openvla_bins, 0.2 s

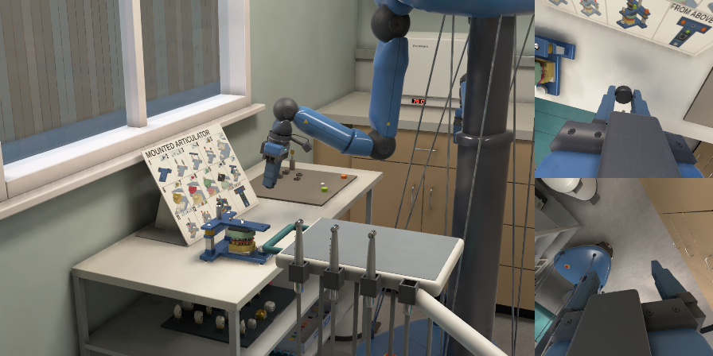R 777 -154 2731, 1 96 29, 82 -17 55, 94. L 7 10 2107, -21 94 27, 36 -19 91, 31. Base. Camera 1563, -1 -96 -29

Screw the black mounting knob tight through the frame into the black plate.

128 128 128 128 128 128 255 117 135 91 132 92 112 0 128 128 128
